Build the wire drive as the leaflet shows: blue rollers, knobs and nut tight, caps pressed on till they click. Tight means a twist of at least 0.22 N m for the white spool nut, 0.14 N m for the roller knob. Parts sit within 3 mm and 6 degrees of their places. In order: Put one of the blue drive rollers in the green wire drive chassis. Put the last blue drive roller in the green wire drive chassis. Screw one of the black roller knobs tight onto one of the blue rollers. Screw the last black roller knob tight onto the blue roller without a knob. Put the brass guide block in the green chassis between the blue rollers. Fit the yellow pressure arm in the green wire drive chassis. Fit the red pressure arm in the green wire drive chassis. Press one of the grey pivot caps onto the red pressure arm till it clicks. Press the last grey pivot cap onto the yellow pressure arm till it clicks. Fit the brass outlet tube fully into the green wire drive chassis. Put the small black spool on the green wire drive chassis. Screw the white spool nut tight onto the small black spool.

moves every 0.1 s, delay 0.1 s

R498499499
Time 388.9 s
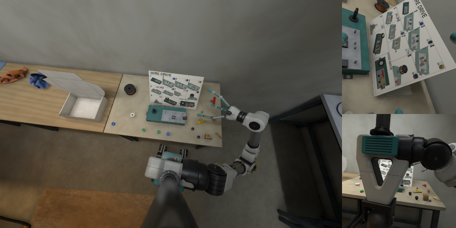C569 R559672334432543559561489578175t500404700i583548700m417548700e623710239

B498503502
B492509506
R497498499 B484519513
B476529519
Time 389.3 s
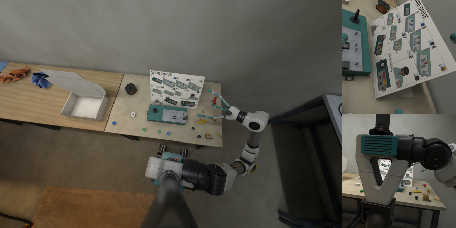C569 R557672333432543559561489578175t500404700i583548700m417548700e621710239

B469537524
B463543529
B458547533
B456550534
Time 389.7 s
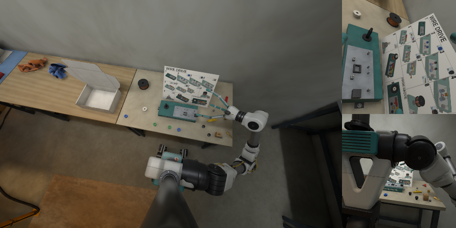C569 R556672334432543559561489578175t500404700i583548700m417548700e624710240

B455550535
B456549534
B459546532
B464542529
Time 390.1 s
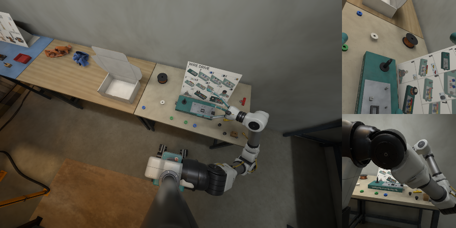C569 R558672334432544559561489578175t500404700i583548700m417548700e627710239

B469535525
B475527520
B482518515
B492510506
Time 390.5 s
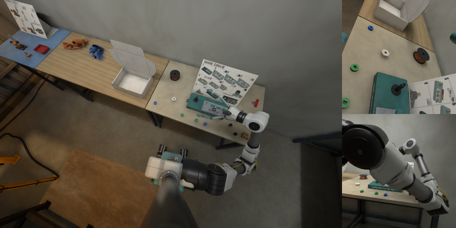C569 R556672331432543559561490578175t500404700i583548700m417548700e621711236

hold
hold
hold
hold
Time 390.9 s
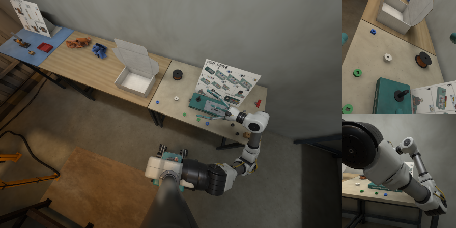C569 R556672331432543559561489578175t500404700i583548700m417548700e620710236

hold
hold
hold
hold
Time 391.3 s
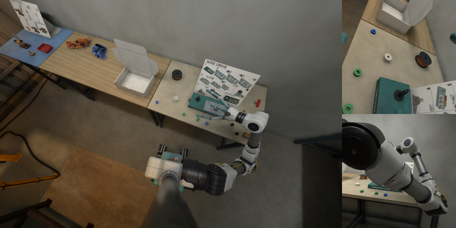C569 R555672331432543559561489578175t500404700i583548700m417548700e619710237

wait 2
R498500499
R497500499
R495499500499500500500
R492499502498499500500
R488498503497499500500
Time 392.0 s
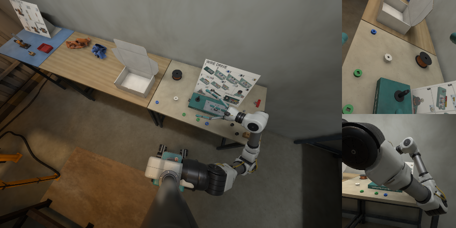C569 R555672331432544559561489578175t500404700i583548700m417548700e619710237

R484498504496499500500
R480497505495499500500
R477497506494498500500
R474497507493498500500
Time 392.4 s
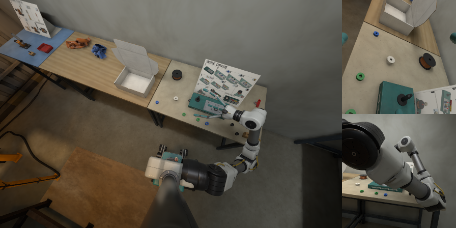C569 R550671333431546556560493580175t500404700i583548700m417548700e621707241

R472497507492498500500e504485521
R470498507491499499500e505482522
R470499507490500498500e506477522
R469500507489501497500e506475522
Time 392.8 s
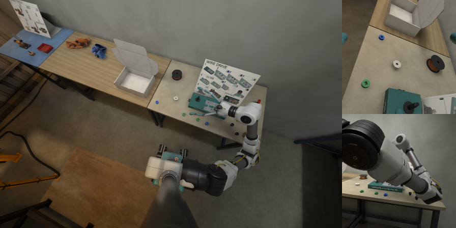C569 R542671335430551551559500581175t500404700i583548700m417548700e622702249

R470502506488502496500e507471522
R471504506488503495500e508468520
R474506506487505494500e508465519
R477508506487506493500e509462516
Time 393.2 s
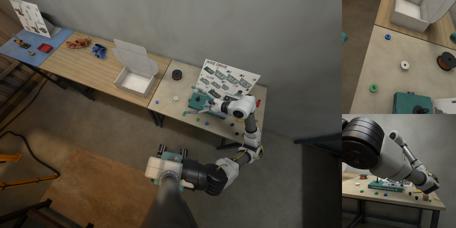C569 R534672336434560545561507579175t500404700i583548700m417548700e624692259

R481509505487508493500e509460513
R485511505487510492500e510458509
R490513506487513491500e510456506
R496514506488515491500e509454503
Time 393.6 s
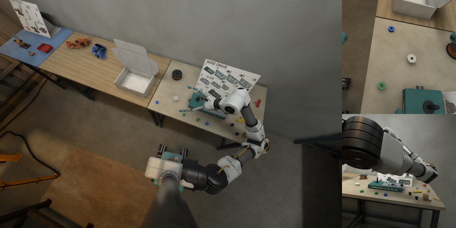C569 R529676338442571541568513572175t500404700i583548700m417548700e625679266

R502514506488516490500e510454499
R508514507489518491500e510454495
R514514507490519491500e508454492
R519513507491521491500e509455488
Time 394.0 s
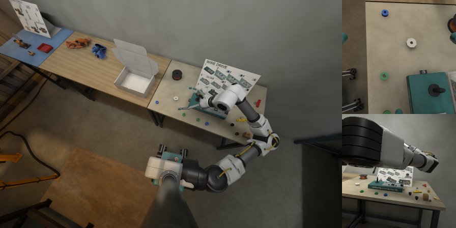C569 R531681340457581540580514558175t500404700i583548700m417548700e627664270

R524512507492522491500e508457486
R528510507493523492500e508460483
R531509506494523492500e507463482
R533507505496523493500e507465479
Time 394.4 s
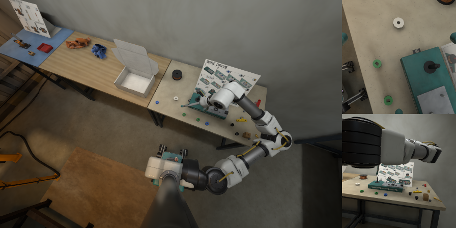C569 R540685343474588541593511536175t500404700i583548700m417548700e628649269

R534506504497523493500e507470480
R535504504498522494500e505473479
R534503503498521495500e506476478
R533502502498520496500e505479479
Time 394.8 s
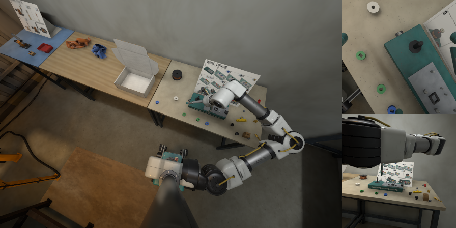C569 R552688345490590542599505513175t500404700i583548700m417548700e629638265

R532501501499519497500e504481479
R529499500500517497500e504484480
R526499499500515497500e505488481
R522499498500513498500e504491483
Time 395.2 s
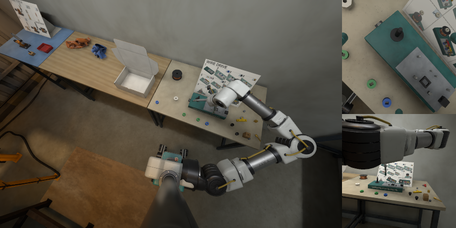C569 R563688345501591542600502493175t500404700i583548700m417548700e629629260

R518499499500511498500e505497486
R514499499500509499500e504499488
R509499499500506499500e504502491
R505499499e504503492
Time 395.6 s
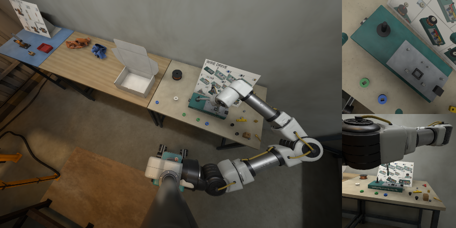C569 R570687345507591541598501481175t500404700i583548700m417548700e629625257

hold
hold
hold
hold
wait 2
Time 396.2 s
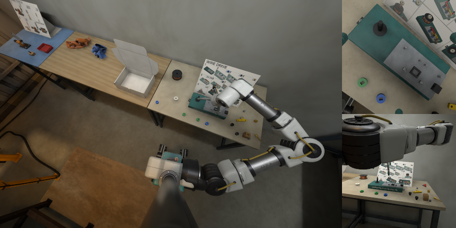C569 R571688345508591541598500480175t500404700i583548700m417548700e629625256

R496500499
hold
R496500499
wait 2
R498504494498500500500t500502500i499499500m501499500
R499508489496499500500t500507500i494497500m506497500
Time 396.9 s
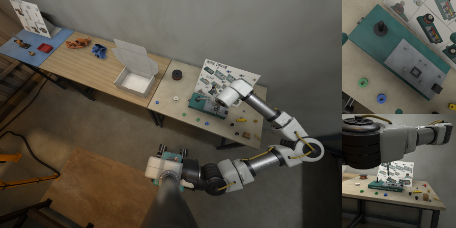C569 R571688345508591541598500480175t500404700i583548700m417548700e629625256

R500515482492497500500t500512500i490494500m510494500
R501521476489496500500t500511500i490495500m510495500
R501527468485494501500t500511500i491495500m509495500
R502533463482493501500t500511500i491495500m509495500
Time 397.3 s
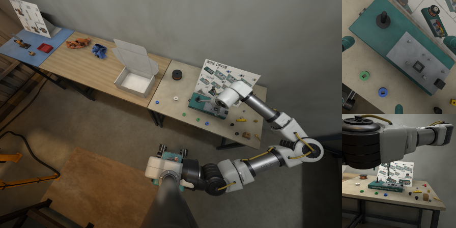C569 R571691341507593535598499482155t500417700i573542700m427542700e630626256

R502538458479492502500t500511500i491494500m509494500
R503541456478492503500t500511500i491494500m509494500
R503544460480492503500t500511500i491494500m509495500e508523491
R502545466483493503500t500511500i490495500m510495500e508521491
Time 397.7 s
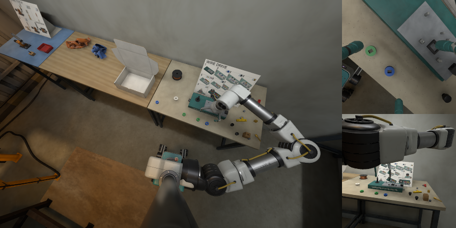C569 R572703328504599517599498490126t500432700i561535700m439535700e632631254

R501543476488495502500t500511500i490495500m510495500
R500539485t500511500i490495500m510494500
R499531492t500511500i490494500m510494500
R498523496t500512500i490494500m510494500
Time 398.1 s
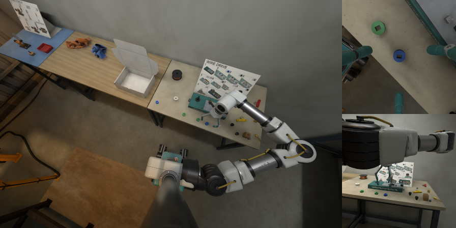C569 R572716318500600502600500496096t500447700i548528700m452528700e633636253

R498513498t500505500i491494500m509494500
R498507499t500505500i496497500m504497500
Rt500504499i497498499m503498499
Rt500512498i488493498m512493498
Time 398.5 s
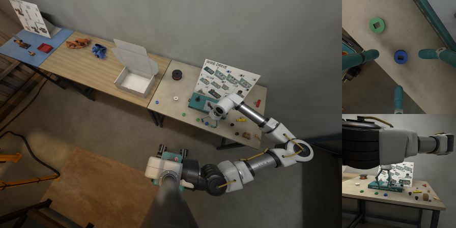C569 R573722317500600501600500496072t500457700i537521700m463521700e633638254

Rt500501500i499500500m501500500
Rt500496501
hold
hold
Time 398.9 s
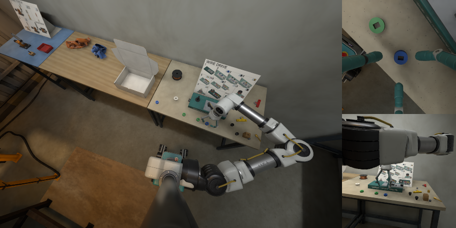C569 R573722317500600501600500496065t500461699i533519699m467519699e633638254

R498501499500506500500t500501500i499499500m501499500
R499502499500514500500t500503500i498499500m502499500
R500504499500524500500t500505499i495497499m505497499
R500505499500532500500t500513498i484491497m516491497
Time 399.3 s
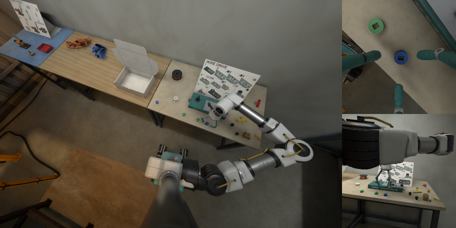C569 R573722317500600501600500492066t500461700i534520700m466520700e633638254

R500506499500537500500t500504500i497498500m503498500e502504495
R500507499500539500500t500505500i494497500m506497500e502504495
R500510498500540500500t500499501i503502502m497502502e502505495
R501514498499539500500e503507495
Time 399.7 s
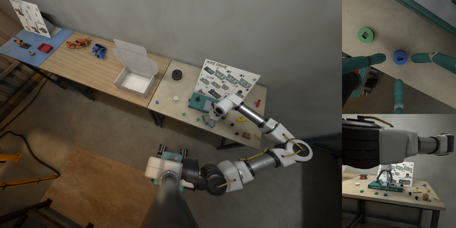C569 R573724317500600501590500457047t500469699i525515699m475515699e633639254

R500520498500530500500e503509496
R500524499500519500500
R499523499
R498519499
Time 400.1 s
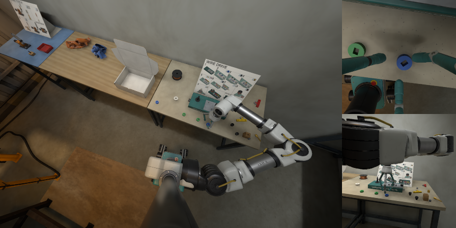C569 R574729316500600500570500429049t500469699i527515700m473515700e633640254

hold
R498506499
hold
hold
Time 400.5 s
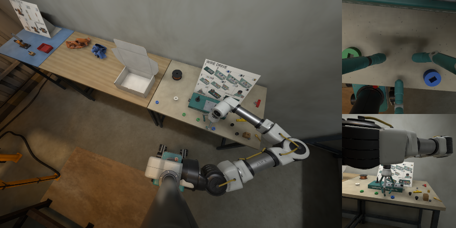C569 R574734316500600500568500427049t500469699i527515700m473515700e633641255

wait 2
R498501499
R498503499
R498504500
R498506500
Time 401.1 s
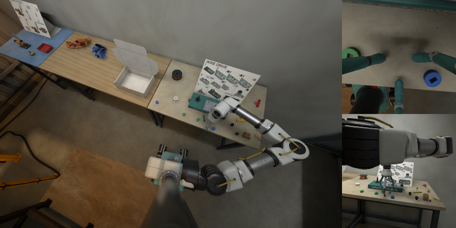C569 R574734316500600500568500427049t500469699i527515700m473515700e633642255

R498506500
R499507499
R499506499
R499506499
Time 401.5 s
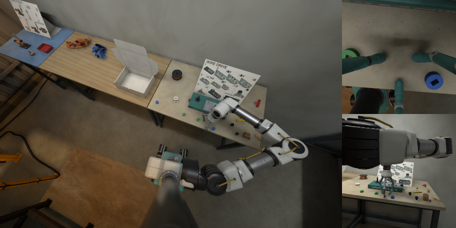C569 R574736317500600500568500427049t500469699i527515700m473515700e633642255

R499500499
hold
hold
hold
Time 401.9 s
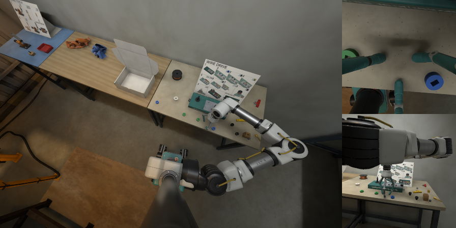C569 R574736317500600500568500427049t500469699i526515700m473515699e633642255

R498500499
hold
R498498499
R498492499m501500500
R499484498t500499500i501500500m499501500
R502474496500501500500
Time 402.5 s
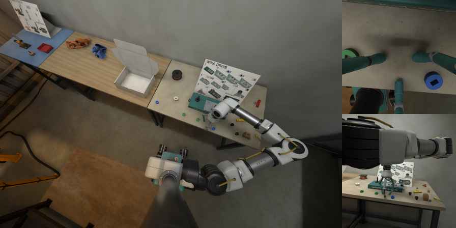C569 R574736316500600500568500427049t500469699i527516700m473515700e633642255

R507470491500502500500t500496500i504502500m496502500
R516473483500504500500t500495500m496502500
R524480476500505500500i503502500
R526488474500506500500t500496500i504503500m496502500
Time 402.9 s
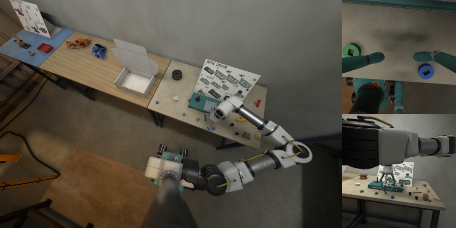C569 R576728314500600500567500426056t500465699i530517700m470517700e635641250

R524494476499505500500t500496500
R518498482499504500500i503502500m497502500
R512499487t500498500i502501500
R506500493500502499500
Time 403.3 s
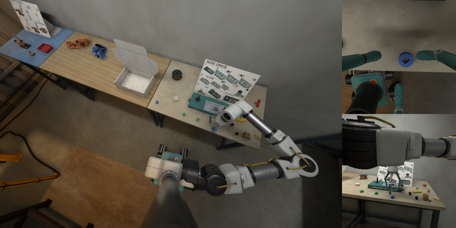C569 R584725308500600500563500422065t500461699i534520700m466519700e637644238

hold
hold
hold
hold
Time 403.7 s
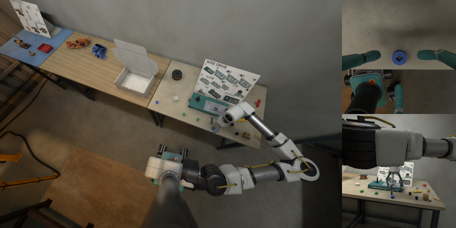C569 R586725306500600500562500421067t500460699i535520700m466520700e638644235

hold
R498505499t500504500i497498500m503498500
R498510499i495497499m505497499
R498518499t500501500i498499500m502499500
R498523499t500505500i496497500m504498500
R498525499500500501500i496498500m504498500e501506498
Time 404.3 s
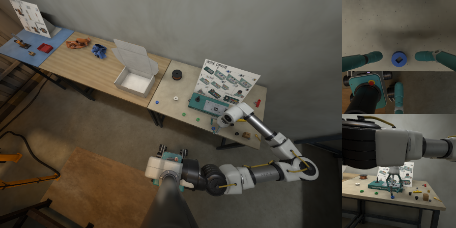C569 R586728306501600500562500421060t500463699i531518699m469518699e638645235

R499523499t500505500i496497500m504497500
R499517499t500503499i496497499m504497499
R498511499t500508499i490494498m510494498
R498507499t500504500i497499500m503498500
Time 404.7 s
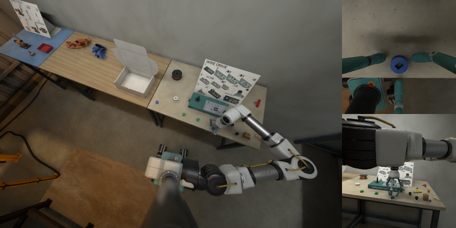C569 R586735306500600500562500421046t500470699i525514699m475514699e638646236

Rt500503501i498499501m502499501
Rt500503501i498499501m502499501
Rt500504500
Rt500505500i496498500m504498500
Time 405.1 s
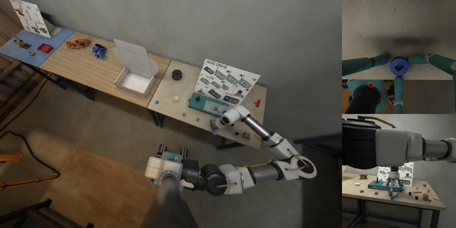C569 R586736306500600500562500421034t500476700i520512699m480511699e638646236

Rt500505500i496498500m504498500
Rt500505500i496498500m504498500
Rt500500499i501500500m500500501
Rt500506498i492495498m507496498
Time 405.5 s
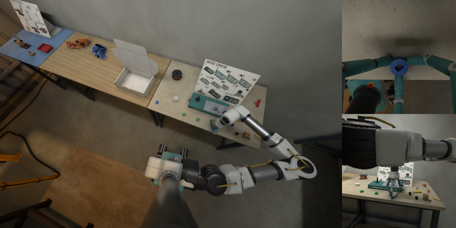C569 R586736306500600500562500421027t500480700i518511700m483510700e638646236

Rt500513496i484491494m515491494
Rt500517495i479488492m521488491
hold
Rt500513496i483490493m517490493
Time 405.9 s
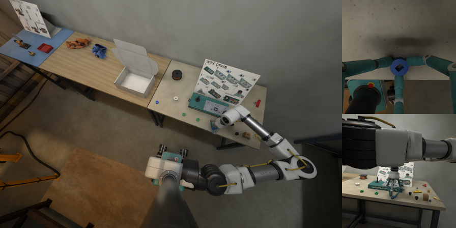C569 R586736306500600500562500421024t500482699i517510699m484509699e638646236

Rt500510497i486491495m513492495
R498498499
R498492499
R498485499
R498474500
R499465501
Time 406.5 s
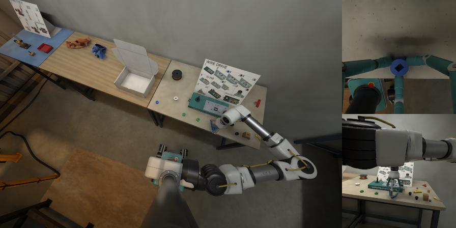C569 R586734305500600500562500421025t500481699i517510699m484509699e638646236

R501456506500504500500
R504453513500509500500
R507459523500515500500
R510471530499519500500e496487516
